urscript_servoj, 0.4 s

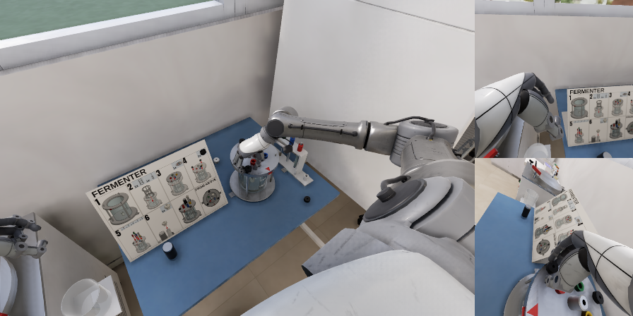R joints 18 67 -36 105 87 -50 -40, 539 -381 965, 1 -2 -100, 45 89 -1, 29, tips 15 28 134, 26 73 135, 7 73 135, -11 43 71. L joints 50 80 -85 134 4 -42 132, 538 202 1123, 12 -56 -82, -98 -21 0, 18, tips 16 -27 122, 18 -75 123, 7 -47 80, -11 -43 71. Torso joints 922. Base. Head -34 48. Camera 120 -45 1618, 55 -37 -75, -56 -83 0
servoj([0.3225, 1.1714, -0.6239, 1.8296, 1.5235, -0.8675, -0.7055]) # right
rq_move(183) # right
set_thumb([0.015, 0.028, 0.134]) # right
set_index([0.026, 0.073, 0.135]) # right
set_middle([0.007, 0.073, 0.135]) # right
set_ring([-0.011, 0.043, 0.071]) # right
servoj([0.8701, 1.3942, -1.4900, 2.3405, 0.0641, -0.7247, 2.3085]) # left
rq_move(211) # left
set_thumb([0.016, -0.027, 0.122]) # left
set_index([0.018, -0.075, 0.123]) # left
set_middle([0.007, -0.047, 0.080]) # left
set_ring([-0.011, -0.043, 0.071]) # left
set_torso([0.922])
set_base([0.000, 0.000, 0.0000])
set_head([-0.5922, 0.8379])

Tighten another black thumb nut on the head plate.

servoj([0.5255, 1.0775, -0.6710, 1.5823, 1.8147, -1.3099, -1.4176]) # right
rq_move(194) # right
set_thumb([0.015, 0.032, 0.134]) # right
set_index([0.026, 0.074, 0.135]) # right
servoj([0.8683, 1.3968, -1.4893, 2.3456, 0.0610, -0.7267, 2.3100]) # left
rq_move(212) # left
set_ring([-0.011, -0.044, 0.071]) # left
set_base([0.000, 0.000, -0.0001])
set_head([-0.5909, 0.8379])
